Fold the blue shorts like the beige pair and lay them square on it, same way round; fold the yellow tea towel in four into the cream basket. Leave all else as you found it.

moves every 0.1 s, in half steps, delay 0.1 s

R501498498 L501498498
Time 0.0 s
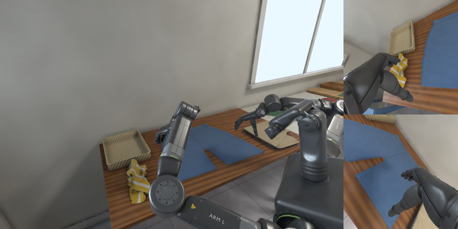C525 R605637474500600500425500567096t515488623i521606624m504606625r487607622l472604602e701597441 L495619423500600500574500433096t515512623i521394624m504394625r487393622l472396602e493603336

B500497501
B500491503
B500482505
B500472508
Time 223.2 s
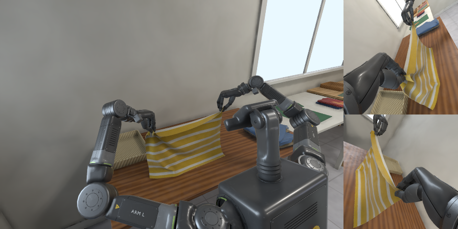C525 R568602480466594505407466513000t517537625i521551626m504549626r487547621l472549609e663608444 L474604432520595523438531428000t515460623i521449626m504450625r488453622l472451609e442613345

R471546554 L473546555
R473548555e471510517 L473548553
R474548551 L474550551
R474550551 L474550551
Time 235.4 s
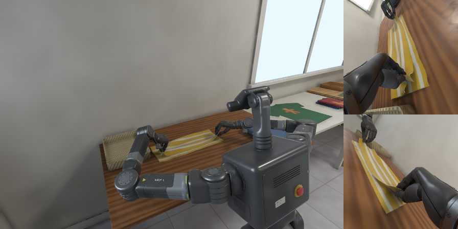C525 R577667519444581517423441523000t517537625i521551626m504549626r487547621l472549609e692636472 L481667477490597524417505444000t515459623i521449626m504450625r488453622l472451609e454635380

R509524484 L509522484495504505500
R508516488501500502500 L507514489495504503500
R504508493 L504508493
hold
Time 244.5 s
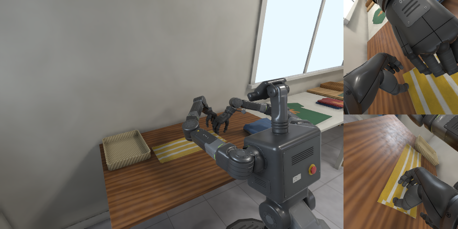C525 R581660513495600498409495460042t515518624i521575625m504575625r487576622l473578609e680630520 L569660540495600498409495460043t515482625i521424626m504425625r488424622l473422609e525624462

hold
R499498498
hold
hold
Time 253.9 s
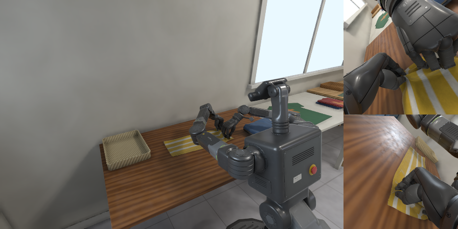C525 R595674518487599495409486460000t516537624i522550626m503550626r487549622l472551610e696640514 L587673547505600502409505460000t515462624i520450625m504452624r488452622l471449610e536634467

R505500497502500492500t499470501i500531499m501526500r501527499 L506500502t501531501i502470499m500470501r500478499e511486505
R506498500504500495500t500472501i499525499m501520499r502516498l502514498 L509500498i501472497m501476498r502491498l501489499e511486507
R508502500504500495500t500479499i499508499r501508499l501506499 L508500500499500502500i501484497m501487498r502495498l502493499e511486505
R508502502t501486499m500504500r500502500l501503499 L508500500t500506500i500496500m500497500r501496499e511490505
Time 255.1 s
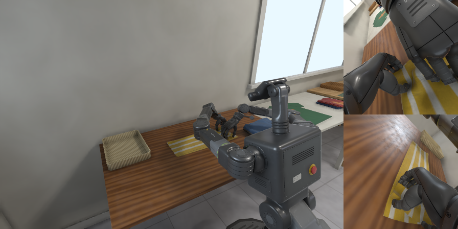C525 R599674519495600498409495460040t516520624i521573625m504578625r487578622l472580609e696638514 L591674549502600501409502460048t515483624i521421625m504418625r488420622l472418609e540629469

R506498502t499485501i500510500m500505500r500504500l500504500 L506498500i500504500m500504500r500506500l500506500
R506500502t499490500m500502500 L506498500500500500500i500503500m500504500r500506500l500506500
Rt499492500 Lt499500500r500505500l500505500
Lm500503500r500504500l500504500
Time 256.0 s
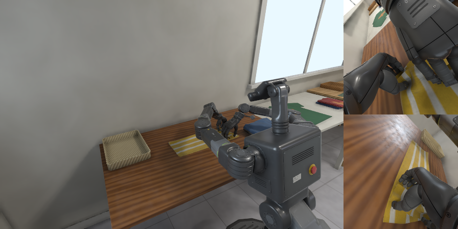C525 R601674520496600498409496460058t514509625i521582626m504582625r487582622l472585609e697638514 L592674549501600501409501460032t515477624i521431625m504429625r488434622l472432609e542628469

R499500498t501504500i500495500m500495500r500494500l500494500 L499496498
R497496497t501510499i500489499m500489500r500489500l500488500 L499494498
R495492496500500500500i500488499m500489500r500489500l500488500 L497488497
R491486494502500499500t500511500i500494500m500495500r500494499l500495500 L497484495
R491482494t500503500i500497500m500497500l500498500 L497480495
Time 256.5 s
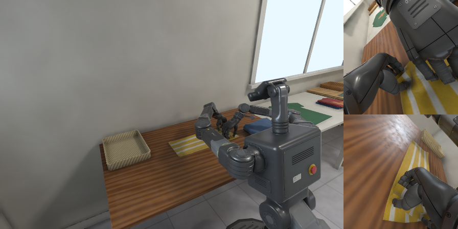C525 R600674520497600498409496460040t515517624i521572625m504572625r487572622l472574609e697637514 L592674549501600500409501460032t515477624i521431625m504429625r488435622l472433609e542628469

R491480494t500503500r500499500 L497482495t500506500i500493500m500495500r500489500l500488500
R493482496501500498500t500506499i500497500r500497500l500497500 L497482497t500511500i500487500m500489500r500488500l500483500
R491482495t501522494i500489497m500495498r500494500l500494500e488486505 L497484495t500510500r500488500
R491484495t500502500i500499500m500499500r500499500l500499500 L497484495r500491500l501493499
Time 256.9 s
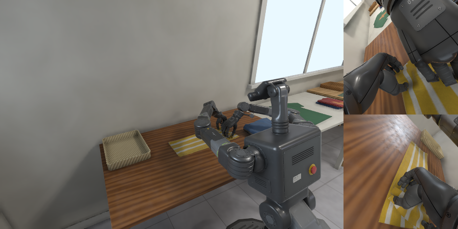C525 R599671519498600499409497460031t515523624i521569625m504570625r487569622l472572609e695636515 L592671549501600501409502460044t515482624i521424625m504424625r488426622l472422610e541627469

R493486494t500495502i500504501m500501501r500503500l500502500 L497486495
R495492495t499490503 L497490497l500499500
R497494497r500502500 L499494498
hold
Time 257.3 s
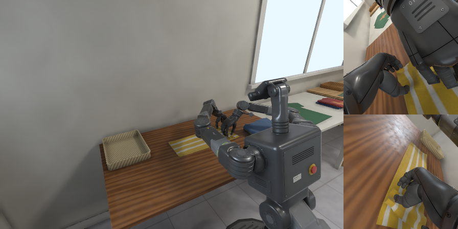C525 R598668519498600499409498460028t515526624i521569625m504569625r487570621l472571609e694634516 L591668549501600501409502460055t515488624i521418625m504418625r488417622l473415609e541625469

hold
hold
R501500498t500495500i500505500m500505500r500504500l500505500 L501500498l500501500
R499504498t500492500i500508500m500508500r500508500l500509500 L502504499
R498510499 L504510501
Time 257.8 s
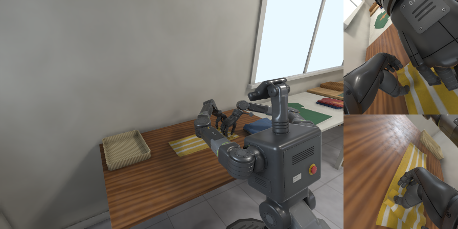C525 R598668519498600499409498460035t515522625i521572626m504572626r487572621l472574609e693634516 L591668549501600501409502460055t515488624i521418625m504418625r488417622l472416609e541625469

R498514499 L504512501
R498516501t500498500 L504516501
R498516499 L506518502501500498500
R498516499 L505518504
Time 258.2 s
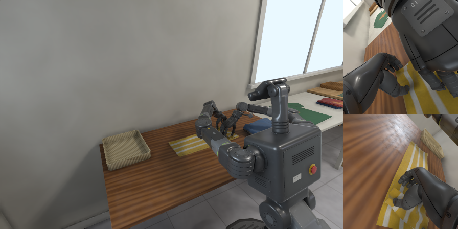C525 R597671519498600499409498460045t515517625i521577625m504577626r487578621l472580609e693635516 L592671550501600501408502460055t515488624i521418625m504418625r488417622l472416609e543627470

R498514499 L505514504
R499510502 L504510501
R498506499 L504506499
L501502498
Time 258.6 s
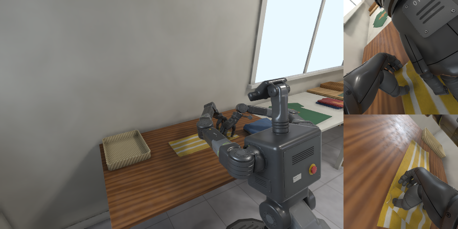C525 R597674520498600499409498460045t515517625i521577625m504577626r487578621l472580609e693637515 L594674551502600501409502460056t515489624i521418625m504418625r488417622l472416609e545629470

hold
R500504500 Lt500499501
hold
Lt500498501
Rt499498500i500502500m500502500r500502500l501501500
R502504499t499492500i500508500m500508500r500507500l501507500
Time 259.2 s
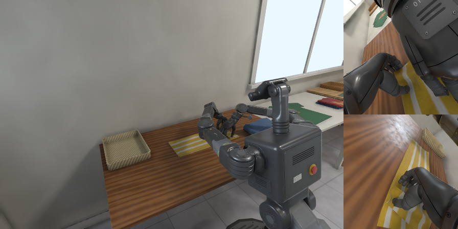C525 R597674520498600499409498460046t516516624i521577625m504577626r487578621l472580609e693637516 L594674551502600501409502460056t515489625i521418625m504418625r488417622l472416609e546629470

R504504501500500500500t499484500i500513500m500513500r500512500l500511499
R506504502t499477499i500515500m500515500r500515500l500513497
R508504502t499477498 Lt500498499
R508504502t500483497
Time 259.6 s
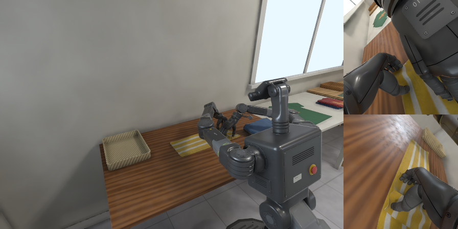C525 R598674520499600500409499460077t514500625i521592626m504592626r487593622l472594607e693637515 L594674551502600501409502460056t515488625i521418625m504418625r488417622l472416609e546629470

R508502500i500502500m500503500
R506500500t501496499l500501500 L499502498
R506500500501500498500t501501501r500499500
R506500502t501513503i500497500m500497500r500495500l500495502
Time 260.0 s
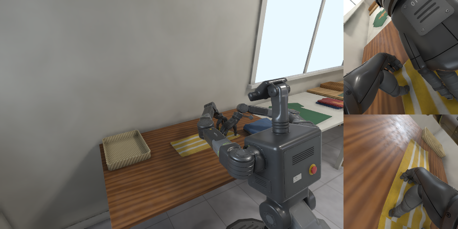C525 R599675521498600499408498460093t514488622i521596626m504596625r487595622l472597606e695637515 L594674551502600501409502460055t515488624i521418625m504418625r488417622l472416609e546629470

R508500502t501521503i500493501m500495500l500495502
R508500502t501528502i500489501m500493500
R506502500t501524501i500490501m500494500r500498500l500499501
R504504499t501513500i500495500m500496500r500497500l500497501 Lt500499501
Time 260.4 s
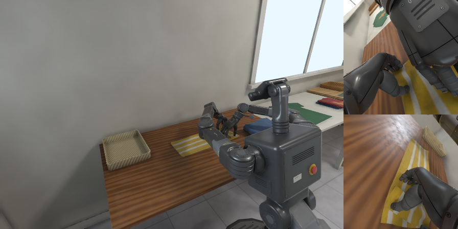C525 R601674521499600500408499460066t515508625i521587626m504591625r487591622l472592608e695637515 L594674551502600501409502460055t515488624i521418625m504418625r488417622l472416609e546629470

R504504499t501504499i500498499m500497500r500495500l500495501
Rt501500499m500496500r500493500l500495500
Rt500500499i500497499m500495500r500492500l500495499
R501504498i500497500m500495500r500492500l499496499
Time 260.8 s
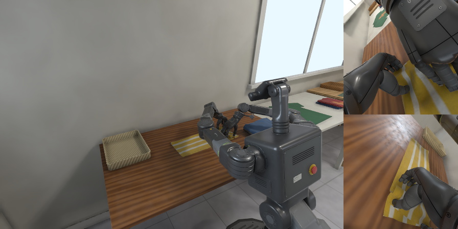C525 R601674522499600500409499460056t515514625i521584626m504586625r487584622l473583611e696637515 L594674551502600501409502460055t515488625i521418625m504418625r488417622l472416609e546629471

Ri500497500m500496500r500494500l499496498
Rm500496500r500496500l500497499 Lt500499500
Ri500498500r500497500
Ri500498500l500498500
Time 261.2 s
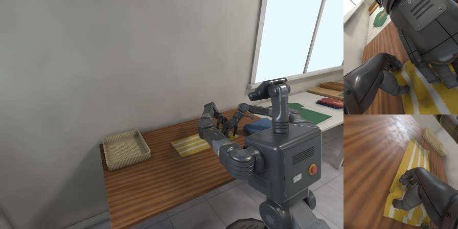C525 R601674522499600500409499460052t515514624i521581626m504581625r487577622l473578609e696637514 L594674551502600501409502460055t515488625i521418625m504418625r488417622l472416609e546629471

Rm500498500r500498500
hold
Ri500498500l500499500
R500502500497500503500i500499500l500500501 Lt500499499
R502500501495502511500m500501500r500503500l500503500
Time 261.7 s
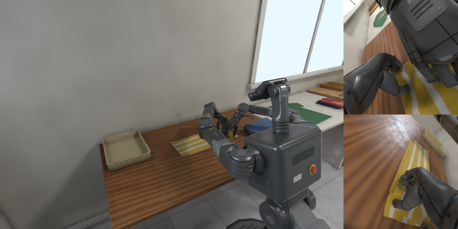C525 R601674522499600500409499460051t515514624i521580626m504579625r487574622l472576609e696637514 L594674551502600501409502460055t515488625i521418625m504418625r488417622l472416609e546629471

R506498502491502518500t500499500i500501500r500506500l500506500
R506498500490500520500m500502500r500506500l500506500
R508500502493500517500r500504500l500504500 Lt500499500
R508502502495500509500
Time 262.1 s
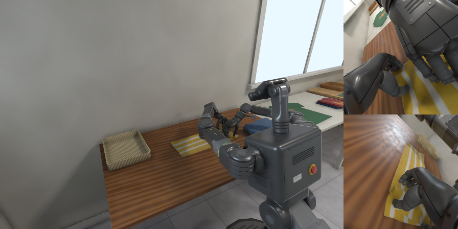C525 R602673522488599495409487460051t515514624i521581626m504581625r487580622l472583610e700639513 L594674551502600501409502460055t515488624i521418625m504418625r488417622l472416609e546629471

R512504503t500497501
R515504504 Lt500499501
R519504505t500494501
R519506505t500493501
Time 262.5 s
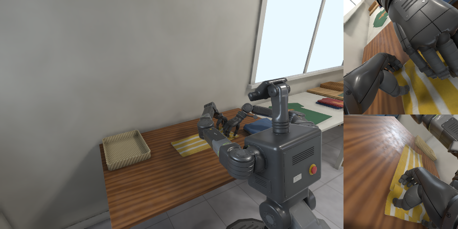C525 R604673523486599494409484461049t515517624i521581626m504581625r487581622l472584609e702640511 L594674551502600501409502460055t515488624i521418625m504418625r488417622l472416609e546629470

R519506507t500492501
R517506507
R514504504501500498500t500491500
R510502501501500496500t500490500e506490500
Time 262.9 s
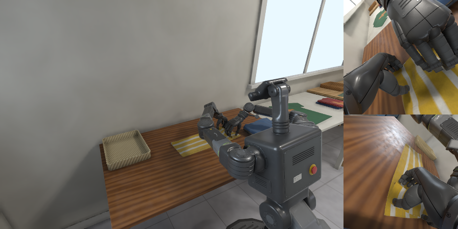C525 R607673524486599494409485461049t515516625i521581626m504581625r487581622l472584609e704639510 L594674551502600501409502460055t515488625i521418625m504418625r488417622l472416609e546629471

R508496500502500494500
R508488502504500493500t500492500
R506480502504500493500
R502474499504500493500t500502500
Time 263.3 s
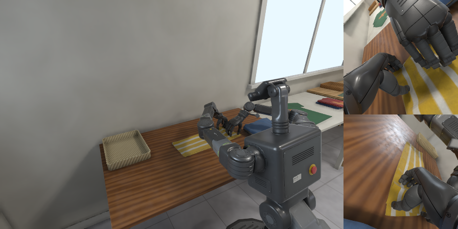C525 R609672525490599496409489461058t515507625i521581626m504581625r487581622l472584609e705637510 L594674551502600501409502460055t515488625i521418625m504418625r488417622l472416609e546629471

R501478498502500494500t500505500
R499488498501500496500t500506500
hold
hold
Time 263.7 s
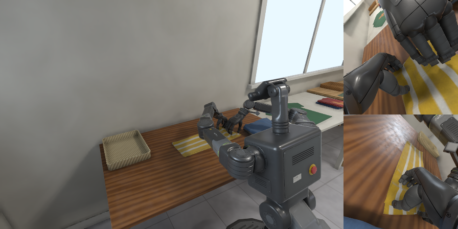C525 R609669525494600497408493461054t515512625i521581626m504581625r487581622l472584609e704635511 L594674551502600501409502460055t515488625i521418625m504418625r488417622l472416609e546629471

hold
Lt499500499
hold
R499498498
R497498497
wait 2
Lt500499501
